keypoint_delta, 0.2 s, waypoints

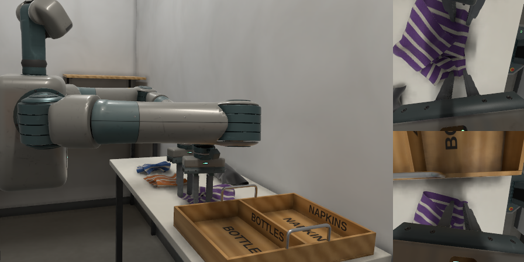R 33 431 1159, 0 100 1, -98 1 -22, 29. L -25 431 1301, 1 100 0, -84 1 -55, 29. Base. Camera 445, 1 16 99, 100 -4 0

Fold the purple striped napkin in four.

R503503500497499499505499501 L503504501502499504495499499 B500500500
